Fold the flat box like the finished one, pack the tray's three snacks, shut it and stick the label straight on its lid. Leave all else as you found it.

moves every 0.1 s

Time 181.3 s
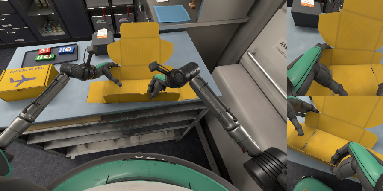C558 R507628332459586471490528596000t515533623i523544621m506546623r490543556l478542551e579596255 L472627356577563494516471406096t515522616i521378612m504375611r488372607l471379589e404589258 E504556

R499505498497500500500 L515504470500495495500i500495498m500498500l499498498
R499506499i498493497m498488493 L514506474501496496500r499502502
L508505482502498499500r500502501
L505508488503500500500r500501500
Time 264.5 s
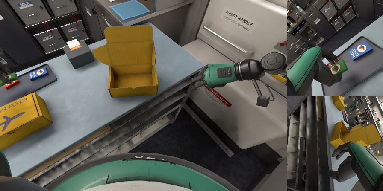C558 R559613332493594535400491502040t515520624i524574626m506574625r490540566l478539560e624546248 L349616348500600500555500416032t515478624i523432625m506432626r490460560l480460554e377558244 E504556

L500482500
hold
Lr500499498l500499498
hold
hold
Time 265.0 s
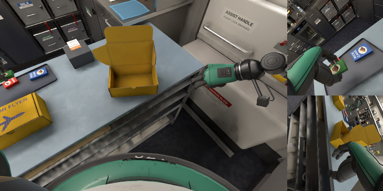C558 R559613332493594535400491502040t515520624i524574626m506574625r490540566l478539560e625546248 L349613348500600500555500416032t515478624i523432625m506432626r491459557l479459551e376556243 E504556

L501486500r499499499l500499499
L505474499500501500500
L524473498501504500500e498495491
L544483496501507500500
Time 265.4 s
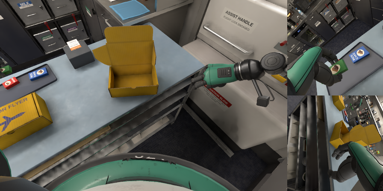C558 R559613332493594535400491502040t515520624i524574626m506574625r490540566l478539560e625546248 L355605347500600501552501414032t515478624i523432625m506432626r490458556l478459551e376555242 E504556

L560492495501509501500
L566498495501510501500
L568502495501511500500e502506494
L568503495501511500500e500501498
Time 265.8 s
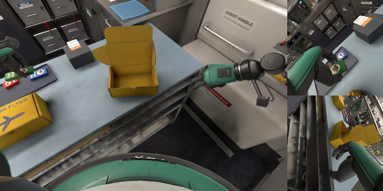C558 R559613332493594535400491502040t515520624i524574626m506574625r490540566l478539560e624546248 L381604345499600503539503408031t515478624i523432625m506432626r490458556l478459551e377558237 E504556

L568503495501511500500
L568501495501510500500
L568502495501510499500
L569502495501511499500
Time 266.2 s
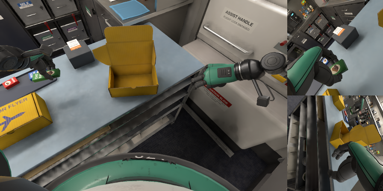C558 R559613332493594535400491502040t515520624i524574626m506574625r490540566l478539560e624546248 L406605344499600504527504404031t515478624i523432625m506432626r490458556l478459551e376558240 E504556

L569502496502511500500
L570502496502511500500
L572503498501509500500
L574503501501507500500
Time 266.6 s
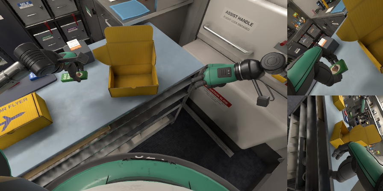C558 R559613332493594535400491502040t515520624i524574626m506574625r490540566l478539560e625546248 L438606342499600507512507401031t515478624i523432625m506432626r490458556l478459551e382566250 E504556

L574502506501505500500
L573502509501503499500
L571502510501501499500
L569502510502500499500
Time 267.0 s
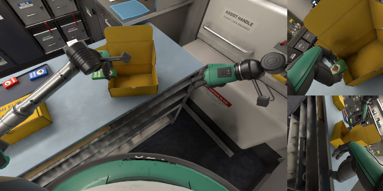C558 R559613332493594535400491502040t515520624i524574626m506574625r490540566l478539560e624546248 L467607346499600508509508401031t515478624i523432625m506432626r490458556l478459551e402583265 E504556

L567501511
L566502511
L564505512
L557511512498501500500
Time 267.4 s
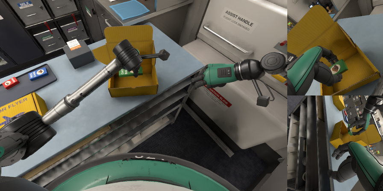C558 R559613332493594535400491502040t515520624i524574626m506574625r490540566l478539560e624546248 L494609350499600509509509401031t515478624i523432625m506432626r490458556l478459551e425589277 E504556

L536525514495501499500e532499514
L514538514492500499500
L500545509493500499500
L497543504497500499500
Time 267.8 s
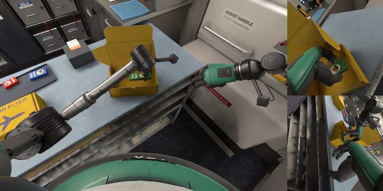C558 R559613332493594535400491502040t515520624i524574626m506574625r490540566l478539560e624546248 L500623354500600500508500400031t515478624i523432625m506432626r490458556l478459551e435589280 E504556

L498537500
L499529499
L499520499
L499513500t500493499i500503500m500503499r500499500
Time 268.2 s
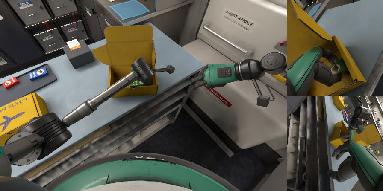C558 R559613332493594535400491502040t515520624i524574626m506574625r490540566l478539560e624546248 L500634354500600500508500400031t515478624i523432625m506432626r490458556l478459551e434592277 E504556

Lt500498500i500501500m500501500
Lt500501500i500499500m500499500r500501500
L500500500t500501500i500499500m500499500r500501500
Lt500502500i500498500m500498500
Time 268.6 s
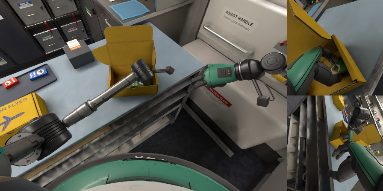C558 R559613332493594535400491502040t515520624i524574626m506574625r490540566l478539560e624546248 L500635355500600500508500400035t515480625i524431626m506430626r490459556l478459551e435592277 E504556

Lt500502500i500497500m500497500
Lt500505500i500493500m500493500r500500501l500501501
Lt500505500i500492500m500492500r500501502l500501503
Lt500503500r500501506l500502506
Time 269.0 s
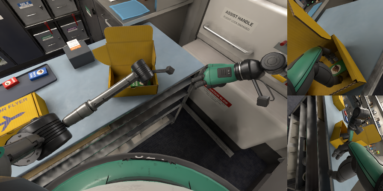C558 R559613332493594535400491502040t515520624i524574626m506574625r490540566l478539560e624546248 L500635355500600500508500400045t515484625i524424626m506424626r490459557l478459552e435592277 E504556

Lr500501504
Lr500500503
Lr500500502l501500502
Lr500500502
Lr500500502l501500502
Lr500500502
Lr500500502l500500502
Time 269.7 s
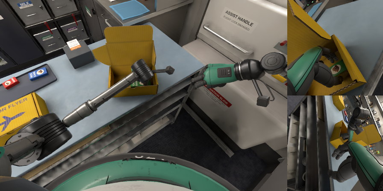C558 R559613332493594535400491502040t515520624i524574626m506574625r490540566l478539560e624546248 L500635355500600500508500400049t515485625i524422626m506421626r490460564l479461558e435592277 E504556

Lr500500502
hold
L500494499
L500483499
L500468499
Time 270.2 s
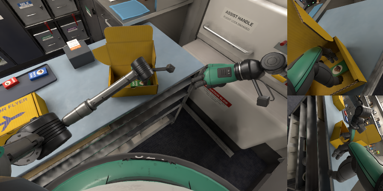C558 R559613332493594535400491502040t515520624i524574626m506574625r490540566l478539560e624546248 L500631354500600500508500400049t515485625i524422626m506421626r490460566l479461560e434592277 E504556

L500454499e498491512
L494447492502500500500t500504500i500496500m500496500
L485448481506499501500
L469460475507499501500
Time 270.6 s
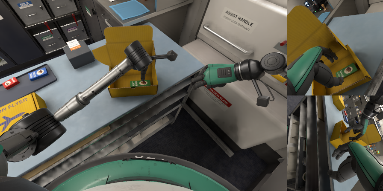C558 R559613332493594534400491502040t515520624i524574626m506574625r490540566l478539560e624546248 L496611350500600506509506401055t515488625i524418626m506418626r490460566l479461560e431589279 E504556

L451476479
L437490486501500501500e445493476
L431497490e441487472
L430499492e442481468
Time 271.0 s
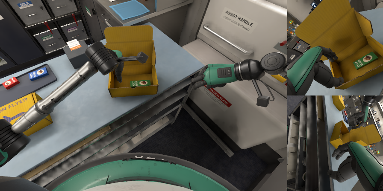C558 R559613332493594535400491502040t515520624i524574626m506574625r490540566l478539560e624546248 L475606345499600508509508401056t515489625i524418626m506417626r490460566l479461560e411587270 E504556

L431499493499500500500e445476465
L430499493499499500500e447469464
L427499495499498500500e450461463
L426499498499495500500e456456465
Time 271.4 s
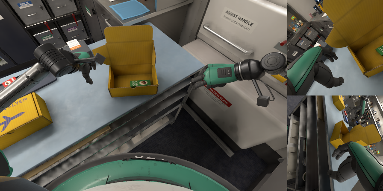C558 R559613332493594535400491502040t515520624i524574626m506574625r490540566l478539560e624546248 L443606342500600507511507401056t515489625i524418626m506417626r490460566l479461560e389575255 E504556

L426499503499492500500
L427501506498489500500
L430501509498488500500
L432501510499488500500
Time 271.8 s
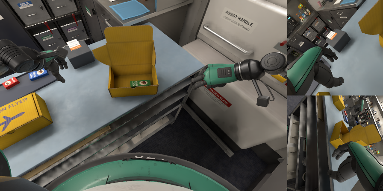C558 R559613332493594535400491502040t515520624i524574626m506574625r490540566l478539560e624546248 L414606345500600505525505403056t515489625i524418626m506417626r490460566l479461560e377559245 E504556

L432501510499488500500
L431501509499487500500
L432501509499487500500
L432502509499487500500e499497501
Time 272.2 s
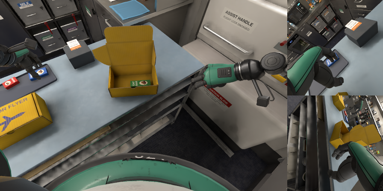C558 R559613332493594535400491502040t515520624i524574626m506574625r490540566l478539560e624546248 L386607349500600503542503409056t515489625i524418626m506417626r490460566l479461560e376556241 E504556

L432502509499488500500e498493506
L432501510499488500500e497490510
L433501509499488500500
L433501509499487500500
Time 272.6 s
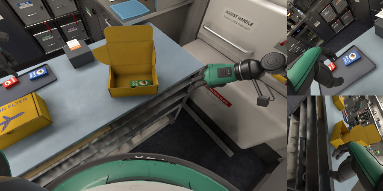C558 R559613332493594535400491502040t515520624i524574626m506574625r490540566l478539560e624546248 L362607352500600502555501416056t515489625i524418626m506417626r490460566l479461560e375553245 E504556

L433501510499487500500
L440508509499489501500
L455520507499492501500
L474528504499495501500
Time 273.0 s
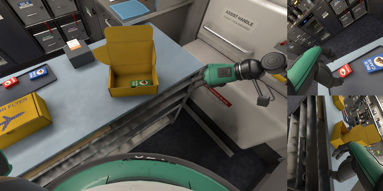C558 R559613332493594535400491502040t515520624i524574626m506574625r490540566l478539560e625545248 L336612355501600500568499426056t515489625i524418626m506417626r490460566l479461560e378556255 E504556

L490527503
L499520501
hold
L501503500
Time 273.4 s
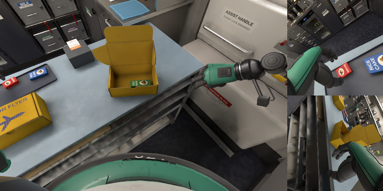C558 R559613332493594535400491502040t515520624i524574626m506574625r490540566l478539560e625546248 L335619355500600500568500427056t515489625i524418626m506417626r490460566l479461560e380560258 E504556

hold
hold
L499512502500497500500
L497524503500494500500
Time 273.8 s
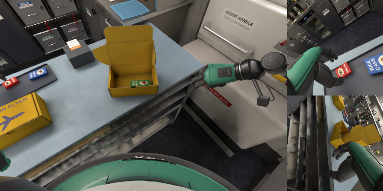C558 R559613332493594535400491502040t515520624i524574626m506574625r490540566l478539560e624546248 L335622356500600500570500429056t515489625i524418626m506417626r490460566l479461560e381561259 E504556

L498533503500494500500
L499532502501496500500
L503525498
L506514494
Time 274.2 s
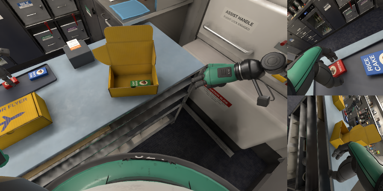C558 R559613332493594534400491502040t515520624i524574626m506574625r490540566l478539560e625546247 L335633356500600500574500432056t515489625i524418626m506417626r490460566l479461560e386566263 E504556

L507506492
L508504492m500501500
L507505493
L505505495m500504499
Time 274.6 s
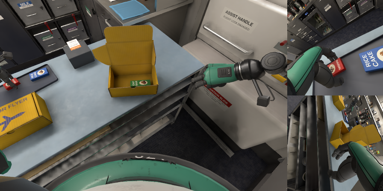C558 R559613332493594535400491502040t515520624i524574626m506574625r490540566l478539560e624546248 L337634354499600501573501432058t515489625i524417626m506415626r490460566l479461560e384567259 E504556

Lt500499500i500501500
Lm500505500
Lm500505500
Lt500496500i500505500
Lt500496500
